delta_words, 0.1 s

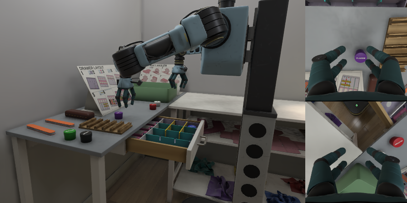R 169 164 1240, 0 100 0, -92 0 -38, 46, tips 19 -31 131, 19 32 131, -19 31 131, -19 -31 131. L -133 224 968, 1 100 0, -37 0 -93, 46, tips 19 31 131, 19 -31 131, -19 -31 131, -19 31 131. Base. Camera 384, 0 21 98, 100 -2 0

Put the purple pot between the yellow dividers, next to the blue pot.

R right 0t500500500i500500500m500500500r500500500 L left 39 up 10 near 2 tipleft 1 close 1t500500500i500500500m500500500r500500500 B500500500
